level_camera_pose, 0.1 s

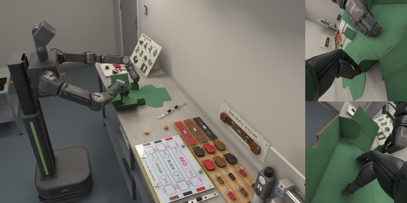R -224 1112 1730, 0 100 -1, 10 1 99, 81, tips 12 -11 103, 18 89 104, 4 90 105, -10 90 102, -24 88 86. L -128 1067 1880, 32 94 12, -34 0 94, 0, tips 12 -34 104, 14 -43 105, 5 -37 55, -8 -34 50, -18 -33 45. Base. Camera 1947, 0 55 83, 100 -1 0
R444778682500600499510501599081t500500500i500500500m500500500r500500500l500500500 L468767720532594512466500594000t500500500i500500500m500500500r500500500l500500500 B500500500

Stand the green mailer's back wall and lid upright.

R444779682500600497511503599081m499500501 L468766720531594512466500594000t505470482i507530479m500499498r500499498l500499498
